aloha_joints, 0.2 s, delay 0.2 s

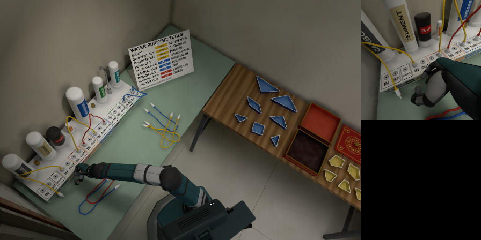R joints -43 24 101 16 80, 509 461 118, -8 73 -68, 90 -25 -37, 15, tips 17 26 107, 17 68 108, 6 43 74. Torso joints 480. Base. Camera -12 351 1580, 32 -33 -89, -56 -82 11
[-0.742, 0.411, 1.754, 0.274, 1.399, 0.16, 0.017, 0.026, 0.107, 0.017, 0.068, 0.108, 0.006, 0.043, 0.074, 0.480, 0.000, 0.000, 0.000]

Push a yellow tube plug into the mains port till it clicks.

[-0.776, 0.495, 1.537, 0.628, 1.589, 0.16, 0.018, 0.026, 0.106, 0.017, 0.069, 0.108, 0.006, 0.043, 0.074, 0.480, 0.000, 0.000, 0.000]
